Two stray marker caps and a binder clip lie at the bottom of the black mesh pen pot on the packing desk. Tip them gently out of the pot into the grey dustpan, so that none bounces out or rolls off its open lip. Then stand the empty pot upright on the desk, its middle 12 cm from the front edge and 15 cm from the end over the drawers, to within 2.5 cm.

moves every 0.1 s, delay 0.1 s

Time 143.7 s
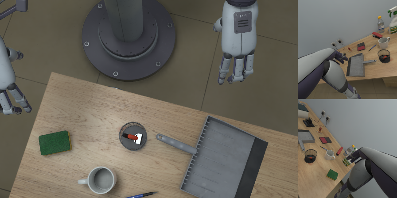C578 R427680296500600500513500401106t516488636i528615637m505616638r482616634 L541679314500600500487500599105t517512636i528385637m505384638r482384634

hold
L500502500500500501500
L499505501500501503500
L498510503500502507500
L497514504499503512500
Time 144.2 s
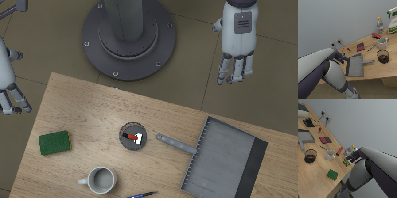C578 R427680296500600500513500401106t516488636i528615637m505616638r482616634 L540681314497600500488500599105t517512636i528385637m505384638r482384634

L497517502496502515500
L496518500494501517500
L494519497492499517500
L493519494491496516500
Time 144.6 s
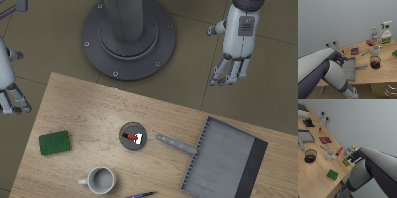C578 R427680296500600500513500401106t516488636i528615637m505616638r482616634 L538688315474596494490504599105t517512636i528385637m506384638r482384634

L491520492491494515500
L490521491491493514500
L486522490491492514500
L484521490491491514500
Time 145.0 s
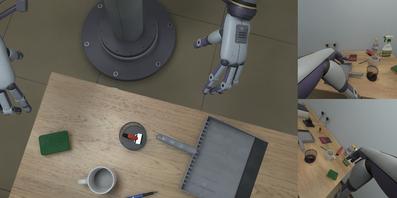C578 R427680296500600500513500401106t516488636i528615637m506616638r482616634 L532697310455586478479514597105t517512636i528385637m505384638r482384634

L480521491491490514500
L478520493491489513500
L476520493491488511500
L475521493492487510500r500501500
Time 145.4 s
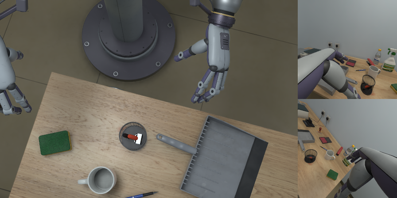C578 R427680296500600500513500401106t516488636i528615637m506616638r482616634 L523705306444572459461521590105t517512636i528385637m505384638r482384634

L474521494493485508500
L476519494494483505500m500501500
L477518495495483501500t500497501i500502501
L478517496497482498500t500493502i500504501m500502500r500501500
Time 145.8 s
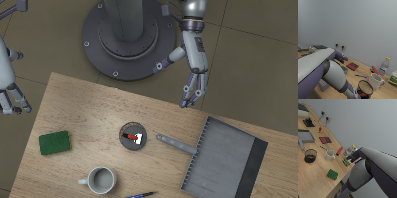C578 R427680296500600500513500401106t516488636i528615637m506616638r482616634 L513713302449561439439525576105t517512636i528385637m505385638r482385634

L479516497499481496500t500497501i500502501m500501500
L478515499499482496500t500501500m500501500r500501500
L476515499499482497500m500501500
L475514499500482498500t500501500m500502500r500501500
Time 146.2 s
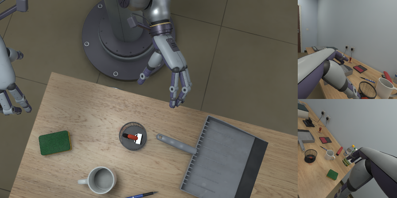C578 R427680296500600500513500401106t516488636i528615637m505616638r482616634 L504720301471562427423530556105t517509637i528388638m506386638r483386634

L473514499500481499500r500501500
L474513499499481500500t500499500m500501500
L475514498498482502500t500498500r500501500
L476515496496483503500t500499500i500501500m500501500
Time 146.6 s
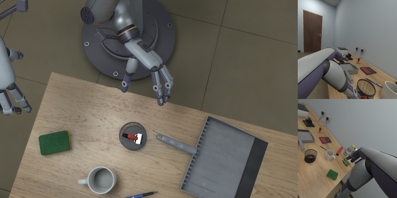C578 R427680296500600500513500401106t516488636i528615637m505616638r482616634 L494726300494561421410531531105t517509637i528387638m505388638r483387634

L477516494495483504500t500498501i501500500r500502500
L479517493495483505500t500499500i500501500r500501500
L482518493495483506500t500498500r500502500
L483519492495484506500t500494501i500503501m500502500
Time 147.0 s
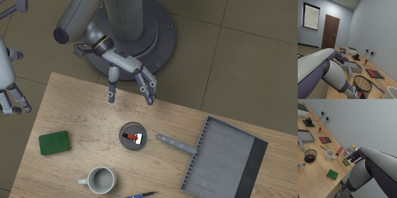C578 R427680296500600500513500401106t516488636i528615637m505616638r482616634 L485733298512555417404527504102t517507637i528388638m506388638r483388634

L485520490494484507500t500501500i500502500
L488520489494484507500t500502500i500502500
L490520489493485507500
L492519489491486507500i500500499
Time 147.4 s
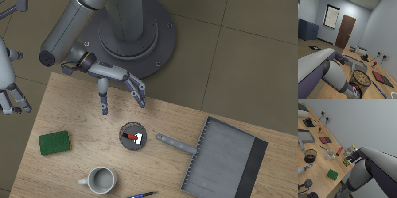C578 R427680296500600500513500401106t516488636i528615637m505616638r482616634 L480741294528550418404516477100t517507637i528391639m506390638r483390634

L496517490490487506500
L499514491489489505500
L500510493491492504500
L500506496494495503500
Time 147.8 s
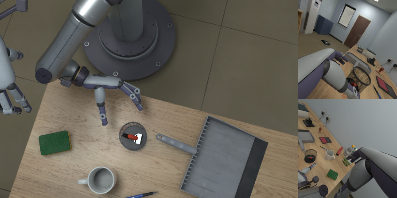C578 R427680296500600500513500401106t516488636i528615637m505616638r482616634 L479748290540541418409503458100t517507637i528391638m505390638r483390634

L500503498497497501500
hold
hold
hold
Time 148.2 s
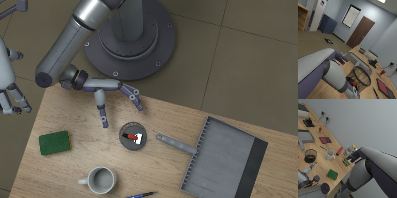C578 R427680296500600500513500401106t516488636i528615637m505616638r482616634 L479749289542538418411500454100t517507637i528391638m506390638r483390634

L502502496t500499500r500501500
L505505491
L509509483
L511510478
L511511478
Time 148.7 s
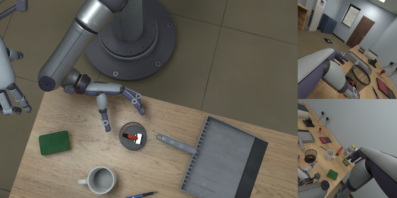C578 R427680296500600500513500401106t516488636i528615637m506616638r482616634 L481751285542538418411500454099t517506637i528391638m505390638r483390634

L510509480
L508506483
L507504485t500498500i500503500m500503500r500503500
L505503487t500499500i500501500m500501500r500504500
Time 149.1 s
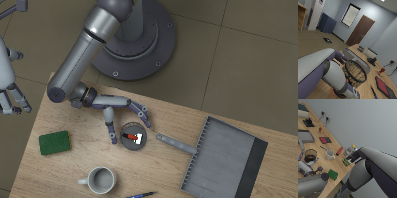C578 R427680296500600500513500401106t516488636i528615637m506616638r482616634 L485755276543538418411500454099t517506637i528391638m506390638r483390634

L505502490t500493501i500504501m500502500
L503501495t500497500i500503500m500503500r500502500
Lt500496500i500503500m500502500
Lt500502499i500500499m500502500
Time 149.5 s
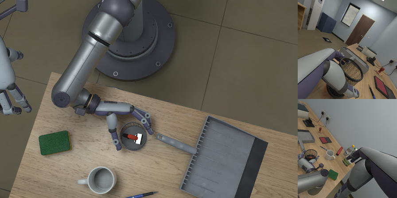C578 R427680296500600500513500401106t516488636i528615637m506616638r482616634 L487756272542538418411500454091t517501638i527395639m506393638r483394634

Lt499500500i500501500r500504500
Lt500494501i500504501m500504500r501506500
Lt500496500i500505500m500505500r500504500
Lm500505500r500505500
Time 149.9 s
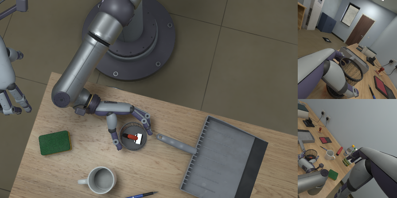C578 R427680296500600500513500401106t516488636i528615637m506616638r482616634 L487756272542538418411500454085t517499638i527398639m506396638r484399634

Lt500500499i500502499m500505500r500505500
Lt500498499i500504500m500505500r500505500
Lt500497500i499505500m500505500r500505500
Lt500495500i499506500m500505500r500505500
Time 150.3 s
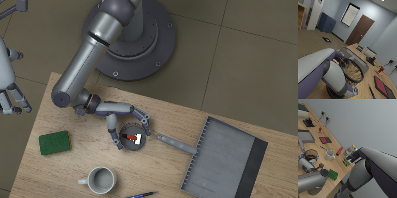C578 R427680296500600500513500401106t516488636i528615637m505616638r482616634 L487756272542538418411500454078t517497637i527402638m505402638r484404634

Lt499500500i500505500m500499500r500499500
Lt500497500i500501500m500501500r500501500
Lt500490500i500503500m500502499
Lt501484500i500506500m500505499r500502500
L500499500t501482500i499509500m500505500r500502500
L500496500r500503500
L500492500t500482500i499510500m500507500
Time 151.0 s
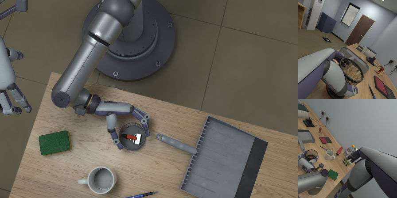C578 R427680296500600500513500401106t516488636i528615637m506616638r482616634 L487756272542538418411500454074t517495637i526406638m505403637r484405634

L500484500
L500478500
L499474500
L500475500
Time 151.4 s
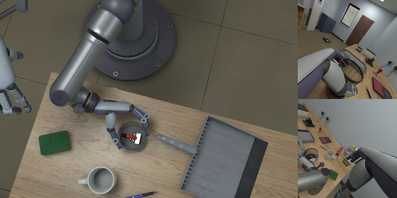C578 R427680296500600500513500401106t516488636i528615637m506616638r482616634 L487749272542538418411500454073t516495637i526406638m506404638r484405634

L500480500
L500488500
L500494500
hold
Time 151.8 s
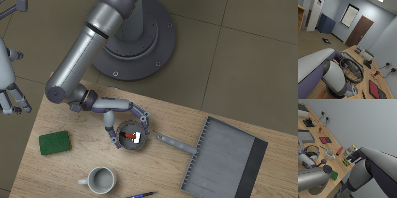C578 R427680296500600500513500401106t516488636i528615637m505616638r482616634 L487741272542538418411500454073t516495637i526407638m506404638r484405634

Lt502481500
hold
hold
L500500500500502499500
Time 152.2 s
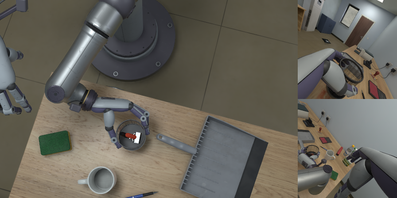C578 R427680296500600500513500401106t516488636i528615637m505616638r482616634 L487741272542538418411500454073t517495637i526406638m505404638r484405634

L500500500499504497500
L501498500499507494500
L503496499499510491500
L507493498499511489500
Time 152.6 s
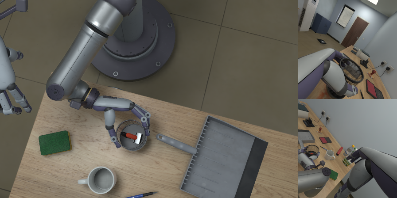C578 R427680296500600500513500401106t516488636i528615637m506616638r482616634 L488740272538534414408506462073t517495637i526406638m506404638r484405634

L509492497499512487500
L513490497500513486500
L517489496501513487500
L521488494501512487500
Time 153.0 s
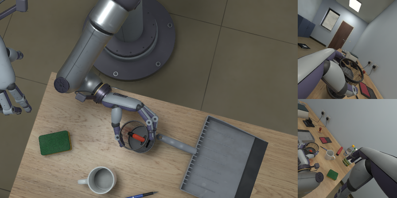C578 R427680296500600500513500401106t516488636i528615637m505616638r482616634 L492736270527528408405524480073t517495637i526406638m505404638r484405634

L524487493501512486500
L527487493502512486500
L529488492503511486500
L531489492504511486500
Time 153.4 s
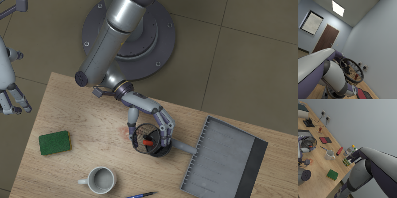C578 R427680296500600500513500401106t516488636i528615637m505616638r482616634 L502731267514526405410544498073t517495637i526406638m505404638r484405634

L531491492504511486500
L532495491504511486500
L532499491505510486500
L532503491506510485500
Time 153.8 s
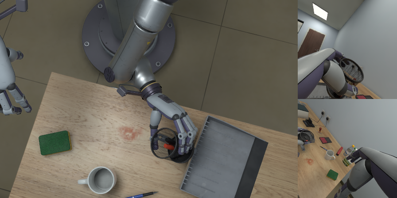C578 R427680296500600500513500401106t516488636i528615637m505616638r482616634 L515728263504531405423561516073t517495637i526406638m506404638r484405634

L531506491506510485500
L531509491506509486500
L531511491506509486500
L531513491507508485500
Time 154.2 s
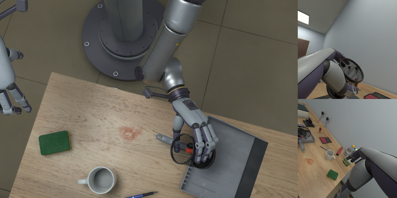C578 R427680296500600500513500401106t516488636i528615637m506616638r482616634 L529731259498539408441574533073t517495637i526406638m506404638r484405634

L532513492508508485500
L532515492509507485500
L531515492508506485500t499481499
L529515491509506485500
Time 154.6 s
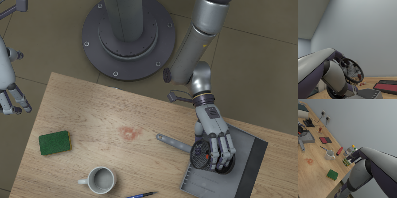C578 R427680296500600500513500401106t516488636i528615637m506616638r482616634 L542738256499551414463580548073t517495637i526406638m506404638r484405634

L528516492509506485500
L524515493509505485500
L521516494510504485500
L516514495510504486500
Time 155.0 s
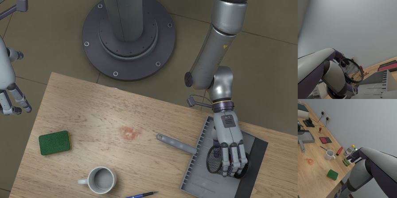C578 R427680296500600500513500401106t516488636i528615637m506616638r482616634 L554746252505562422487578561073t517495637i526406638m505404638r484405634

L513514496509503486500
L509513496509502486500
L506513497509501488500
L503511498508501489500
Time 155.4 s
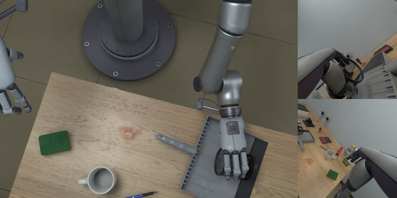C578 R427680296500600500513500401106t516488636i528615637m506616638r482616634 L560753251516571431505569572073t517495637i526406638m506404638r484405634

L501509499508501489500
L499507499507500489500
L498505499506500490500
L497504500506500490500
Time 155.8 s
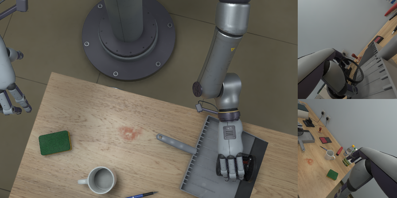C578 R427680296500600500513500401106t516488636i528615637m506616638r482616634 L560757251527575439516559579073t517495637i526406638m506404638r484405634

L497502501505500490500
L496502501503500491500
L496501500502499491500
L496500500502499490500
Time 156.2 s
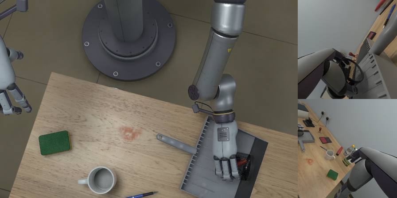C578 R427680296500600500513500401106t516488636i528615637m506616638r482616634 L559758251539573444524550583073t517495637i526406638m506404638r484405634

L496500501501499490500
L495500501500500490500
L494500501500500490500
L496499501500499490500
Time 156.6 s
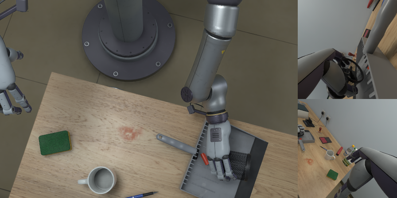C578 R427680296500600500513500401106t516488636i528615637m506616638r482616634 L558758251549568445530546583073t517495637i526406638m505404638r484405634

L497499501501499490500
L499498500501499490500
L501498499500499491500
L504498499500499491500
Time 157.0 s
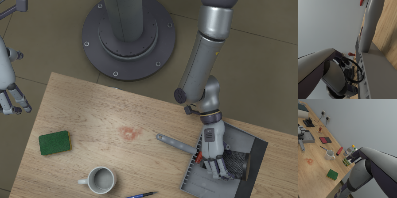C578 R427680296500600500513500401106t516488636i528615637m505616638r482616634 L558757251560559446536540584073t517495637i526406638m505404638r484405634

L506498498500499490500
L508497498500499490500
L508497498500499490500
L507497499500499492500
